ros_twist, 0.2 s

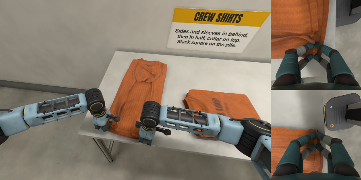R 355 -21 819, 0 1 -100, -98 18 0, 0, tips 18 -8 132, 19 7 132, -19 6 132, -19 -9 131. L 393 189 817, 0 0 -100, -98 21 0, 0, tips 19 3 132, 19 -13 130, -19 -15 130, -19 2 130. Base. Head 6 49. Camera 129 9 1414, 66 7 -75, 10 -99 0

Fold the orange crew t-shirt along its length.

right_twist: {linear: {x: 0.000, y: 0.000, z: 0.000}, angular: {x: 0.00, y: 0.00, z: 0.00}}
right_gripper: {position: 0.000}
right_thumb: {thumb_x: 0.000, thumb_y: 0.000, thumb_z: 0.000}
right_index: {index_x: 0.000, index_y: 0.000, index_z: 0.000}
right_middle: {middle_x: 0.000, middle_y: 0.000, middle_z: 0.000}
right_ring: {ring_x: 0.000, ring_y: 0.000, ring_z: 0.000}
left_twist: {linear: {x: 0.000, y: 0.001, z: 0.002}, angular: {x: 0.00, y: 0.00, z: 0.00}}
left_gripper: {position: 0.000}
left_thumb: {thumb_x: 0.000, thumb_y: -0.071, thumb_z: -0.052}
left_index: {index_x: 0.000, index_y: 0.108, index_z: -0.069}
left_middle: {middle_x: 0.000, middle_y: 0.110, middle_z: -0.066}
left_ring: {ring_x: 0.000, ring_y: -0.102, ring_z: -0.076}
cmd_vel: {linear: {x: 0.000, y: 0.000}, angular: {z: 0.00}}
head: {pan: 0.00, tilt: 0.00}
